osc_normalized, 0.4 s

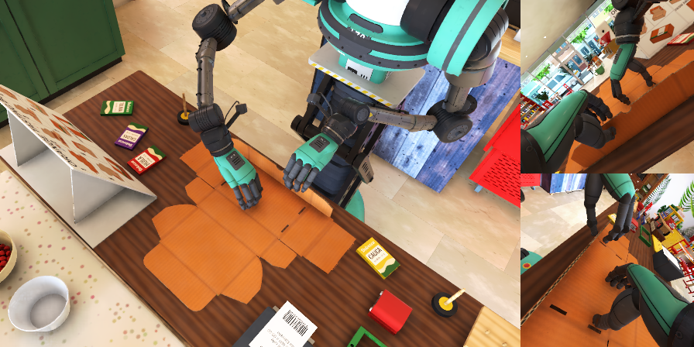R 457 -49 907, 1 0 -100, 2 100 0, 67, tips 15 6 124, 21 89 125, 4 86 125, -13 88 121, -28 90 109. L 374 48 954, 35 -4 -93, -93 11 -35, 18, tips 15 -32 124, 21 -63 125, 4 -66 125, -13 -62 122, -28 -65 109. Base. Camera 913 310 1750, -50 -34 -80, -63 78 6

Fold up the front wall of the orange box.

[0.000, 0.000, 0.000, 0.000, 0.000, 0.000, -0.46, 0.000, 0.000, 0.000, 0.000, 0.000, 0.000, -0.006, 0.011, 0.001, 0.000, 0.000, 0.000, 0.000, 0.000, 0.000, -0.189, -0.072, -0.068, -0.039, -0.178, -0.218, 0.78, -0.002, -0.016, 0.002, 0.000, 0.013, -0.001, -0.001, 0.003, -0.006, 0.000, 0.006, 0.000, -0.001, 0.011, 0.000, 0.000, 0.000, 0.000]
